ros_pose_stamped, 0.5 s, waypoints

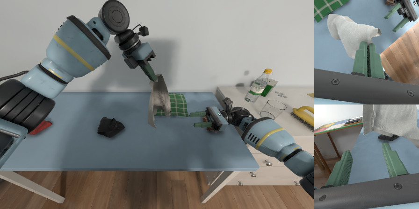R 554 -167 946, -10 100 0, 100 10 0, 50. L 603 17 1129, 9 -48 -87, -71 -64 28, 2. Base. Head 0 40. Camera 191 0 1340, 77 0 -64, 0 -100 0
right_pose: {position: {x: 0.5543, y: -0.1672, z: 0.9461}, orientation: {x: -0.474, y: -0.523, z: -0.477, w: 0.524}}
right_gripper: {position: 0.0504}
left_pose: {position: {x: 0.6029, y: 0.0172, z: 1.1288}, orientation: {x: 0.895, y: -0.367, z: 0.137, w: 0.214}}
left_gripper: {position: 0.0019}
base: {forward: 0.0000, left: 0.0000, turn_left: 0.000}
head: {pan: 0.001, tilt: 0.698}

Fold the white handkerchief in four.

right_pose: {position: {x: 0.5304, y: -0.1443, z: 0.9424}, orientation: {x: -0.516, y: -0.481, z: -0.519, w: 0.482}}
left_pose: {position: {x: 0.6025, y: 0.0172, z: 1.1285}, orientation: {x: 0.895, y: -0.367, z: 0.137, w: 0.214}}
left_gripper: {position: 0.0002}
